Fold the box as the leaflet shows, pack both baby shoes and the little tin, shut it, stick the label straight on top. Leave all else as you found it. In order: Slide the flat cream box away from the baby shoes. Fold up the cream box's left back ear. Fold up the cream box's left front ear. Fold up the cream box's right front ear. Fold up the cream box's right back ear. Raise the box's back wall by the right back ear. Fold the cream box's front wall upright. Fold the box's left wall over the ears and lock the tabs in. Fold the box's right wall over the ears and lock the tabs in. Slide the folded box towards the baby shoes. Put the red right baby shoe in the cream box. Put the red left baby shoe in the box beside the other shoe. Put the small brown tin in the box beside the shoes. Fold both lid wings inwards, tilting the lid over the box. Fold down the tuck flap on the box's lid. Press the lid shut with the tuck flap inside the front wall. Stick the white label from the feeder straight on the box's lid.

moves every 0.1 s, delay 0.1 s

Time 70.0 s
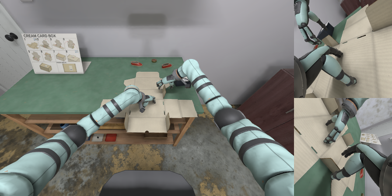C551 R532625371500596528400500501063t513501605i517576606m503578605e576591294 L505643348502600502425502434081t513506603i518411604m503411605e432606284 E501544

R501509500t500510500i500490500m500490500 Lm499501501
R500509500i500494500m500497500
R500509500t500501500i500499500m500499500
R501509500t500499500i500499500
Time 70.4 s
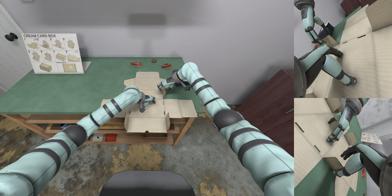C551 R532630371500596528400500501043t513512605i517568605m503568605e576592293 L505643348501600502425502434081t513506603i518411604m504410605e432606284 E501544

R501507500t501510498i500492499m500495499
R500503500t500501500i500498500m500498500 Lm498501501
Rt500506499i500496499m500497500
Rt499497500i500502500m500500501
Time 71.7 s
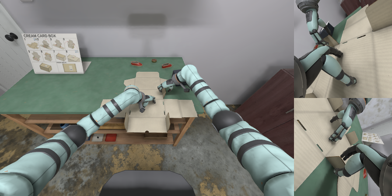C551 R532632371500596528400500501039t512513604i517565605m503565606e575593292 L505643348502600502425502434081t513506603i518411604m504410605e432606284 E501544

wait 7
Lm499501501
hold
hold
hold
hold
Rt500501500i500499500m500498499
Rt500505500i500496500m500494499
Rm500495500 Lm498500501
Ri500496500m500496500 Lt499500500
Rt500503500i500496500m500496500 Lt499500500
Rt500503500i500496500m500495500 Lt499500500
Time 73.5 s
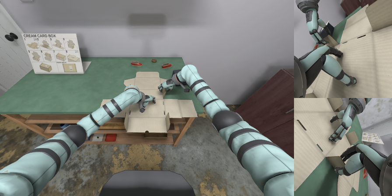C551 R532632371500596528400500501030t512518604i517561605m503560605e575593292 L505643348502600502425502434081t513506603i518411604m504410605e432606284 E501544

Rt500503500i500496500 Lt499500500
Rt500503500i500496500m500496500 Lt499500500
Rt500503500i500496500m500495500 Lt499500500
Rt500503500i500496500 Lt499500500
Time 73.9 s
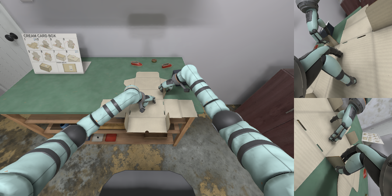C551 R532632371500596528400500501022t513521604i517556605m503555605e575593292 L505643348502600502425502434081t513506603i518411604m503410605e432606284 E501544

Rt500503500i501496500m500495500 Lt500501500
Rt500504500i501496500m500495500 Lt500501500
Ri500496500m500495500 Lt500501500
Rt500504500i500496500m500495500 Lt499500500
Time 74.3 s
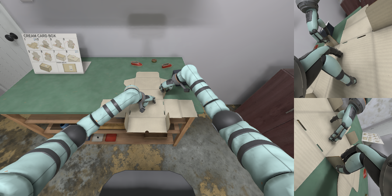C551 R532632371500596528400500501011t513525604i518550605m503548605e575593292 L505643348502600502425502434081t513506603i518411604m503410605e432606284 E501544

Rt500504500i500496500m500495500 Lt499500500
Rt500504500i500495500m500495500 Lt499500500
Rt500504500i500495500 Lt500501500
Rt500504500i500495500 Lt500501500
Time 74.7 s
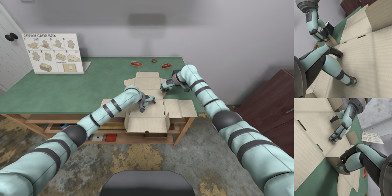C551 R532632371500596528400500501003t513529604i518546605m503543606e575593292 L505643348501600502425502434081t513506603i518411604m503410605e432606284 E501544

Rt500503499i500498499m500498499 Lt500501500
Rt501510497i499495497m501496498 Lt500500499
Rt502517493i499491495m501493496 Lt500500499
Rt502517493i499491495 Lt499500500
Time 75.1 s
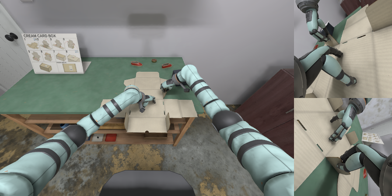C551 R532632371500596528400500501000t513531604i518543604m504542605e575593292 L505643348502600502425502434081t513506602i518411604m504410605e432606284 E501544

Rt502517493i499490496m500492496 Lt500500501
hold
hold
hold
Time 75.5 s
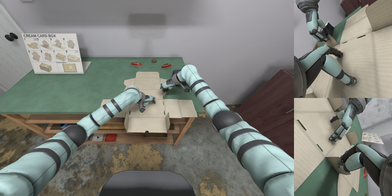C551 R532633371500596528400500501000t513531604i517542605m502542605e575593292 L505643348501600502425502434081t513506603i518411604m503410605e432606284 E501544

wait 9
Rt501517493i500491496
hold
hold
hold
Lt500500499
hold
hold
